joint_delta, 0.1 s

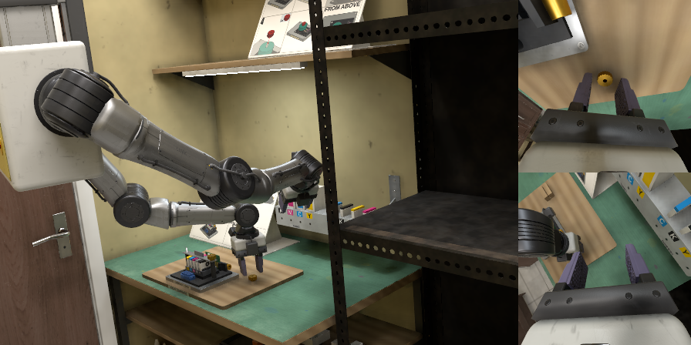R joints 50 -7 -33 42 58 -63 119, 660 87 246, 15 69 -71, 98 -21 0, 62. L joints 27 5 -21 57 13 -81 94, 545 182 50, 0 0 -100, 98 -19 0, 39. Torso joints 603. Base. Camera -185 -1355 678, 45 87 -20, 87 -47 -10

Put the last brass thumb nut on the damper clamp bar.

L506495500470499522496500 B500500500
